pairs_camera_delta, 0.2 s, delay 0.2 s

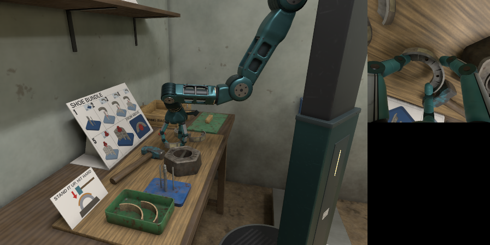R -30 80 1054, 2 94 35, -27 34 -90, 66, tips 0 -46 153, 27 16 157, -40 23 153. Base. Camera 501, -2 -94 -35

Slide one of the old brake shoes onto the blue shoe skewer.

position x=+0 y=-4 z=-1 rotation rx=+0.0 ry=+0.0 rz=-0.1 grip=-15 thumb thumb_x=+0 thumb_y=+4 thumb_z=+0 index index_x=-14 index_y=-8 index_z=-4 middle middle_x=+6 middle_y=-3 middle_z=-1 | base forward=+0 left=+0 turn_left=+0.0
